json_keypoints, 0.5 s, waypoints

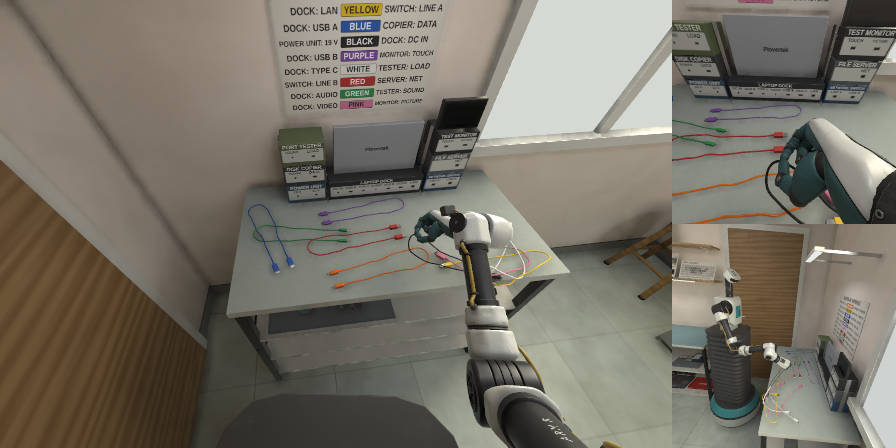R 594 -225 903, 6 56 -83, 99 -11 0, 0, tips 17 40 107, 19 51 109, 7 45 63, -10 43 56, -22 42 51. Base. Head 1 46. Camera 78 -2 1499, 68 2 -73, 2 -100 0
{"arm": {"points": [586.6, -292.9, 1002.0, 583.8, -224.4, 903.0, 603.7, -226.6, 902.9], "thumb": [17.2, 39.6, 106.9], "index": [19.0, 51.3, 109.0], "middle": [6.6, 44.9, 62.8], "ring": [-10.1, 43.4, 55.6], "little": [-22.0, 42.1, 50.8]}, "base": [0.0, 0.0, 0.000], "head": [0.022, 0.805]}

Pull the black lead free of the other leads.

{"arm": {"points": [598.0, -285.2, 1021.4, 599.3, -213.8, 924.4, 619.0, -217.0, 924.3], "thumb": [20.5, 60.9, 91.7], "index": [24.1, 31.2, 92.2], "middle": [6.6, 44.1, 63.4], "ring": [-10.1, 43.0, 55.6], "little": [-21.4, 41.7, 50.9]}, "base": [0.0, 0.1, 0.000], "head": [0.022, 0.803]}
